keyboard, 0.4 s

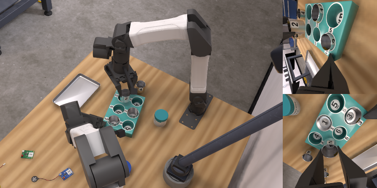R 29 971 752, 2 100 -1, -88 1 -48, 39. L -44 1025 650, 21 67 71, -20 74 -64, 0. Camera 1064, 7 79 61, 100 -9 0

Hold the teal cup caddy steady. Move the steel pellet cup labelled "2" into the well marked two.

R> a2 f14 w22 x10
